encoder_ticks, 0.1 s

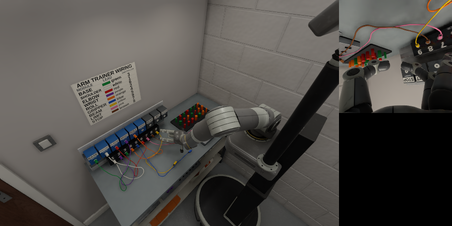R joints -83 60 -35 127 85 -25 -57, 506 201 147, 71 -30 -64, 55 80 23, 26, tips 0 -26 158, 30 123 159, 0 24 160, -30 125 157. Torso joints 965. Base. Camera -53 759 1084, 56 -49 -67, -68 -74 -2
1104,2728,1654,3495,3015,1768,1395,26,0,-26,158,30,123,159,0,24,160,-30,125,157,965,0,0,2048

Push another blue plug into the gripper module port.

1122,2679,1659,3509,3098,1832,1321,26,0,-25,158,30,125,156,0,24,160,-30,125,156,965,0,0,2048
